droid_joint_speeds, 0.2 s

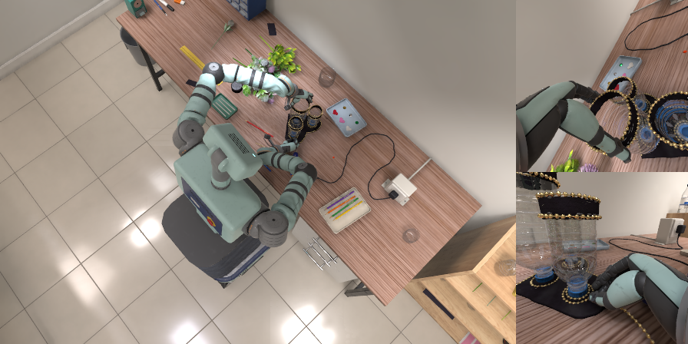R joints 81 1 -116 76 53 -109 -138, 499 66 20, 65 37 -67, 63 -75 20, 4, tips 13 31 104, 18 47 105, 3 47 105. L joints 78 54 -72 92 79 -62 56, 594 134 178, 0 1 -100, -91 41 1, 81, tips 13 9 104, 18 -91 103, 4 -88 105. Torso joints 241. Base. Camera -143 -376 1753, 22 23 -95, 75 -67 1

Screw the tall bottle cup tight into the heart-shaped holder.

[0.00, 0.00, 0.00, 0.00, 0.00, 0.00, 0.00, 0.94, 0.000, 0.000, 0.000, 0.000, 0.000, 0.000, 0.000, 0.000, 0.000, -0.14, -0.09, 0.32, -0.66, 1.69, 0.22, -3.27, 0.12, 0.000, 0.000, 0.000, 0.000, 0.000, 0.000, 0.000, 0.000, 0.000, 0.000, 0.000, 0.000, 0.00]
